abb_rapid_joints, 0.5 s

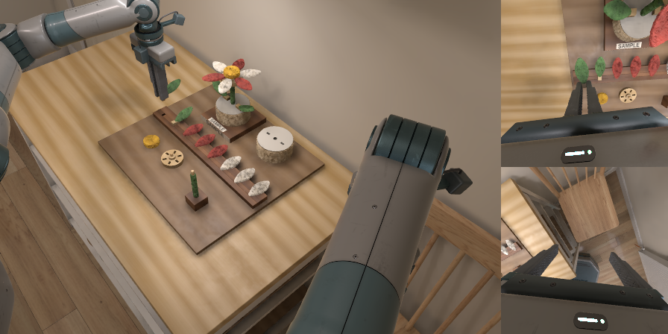R joints 109 5 -93 63 -73 97 -121, 680 29 278, 0 0 -100, 0 -100 0, 128. L joints 123 107 -110 103 84 -103 38, 328 708 108, 0 0 -100, 65 -76 0, 11. Torso joints 620. Base. Camera 495 -268 862, 6 67 -74, 100 -8 0
T_ROB_R: MoveAbsJ [108.5,4.7,-93.5,63.0,-72.6,96.6,-121.2], vmax, fine, tool0;
T_ROB_R: g_MoveTo 128.0;
T_ROB_L: MoveAbsJ [122.8,106.7,-109.9,103.4,83.6,-103.0,37.8], vmax, fine, tool0;
T_ROB_L: g_MoveTo 10.8;
Set_torso [619.8];
Set_base [0.0,0.0,0.0];

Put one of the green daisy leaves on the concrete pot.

T_ROB_R: MoveAbsJ [108.5,4.7,-93.5,63.1,-72.6,96.6,-121.2], vmax, fine, tool0;
T_ROB_L: MoveAbsJ [123.7,91.8,-102.5,98.6,90.4,-110.7,72.6], vmax, fine, tool0;
T_ROB_L: g_MoveTo 0.4;
Set_base [-0.1,-0.1,0.0];
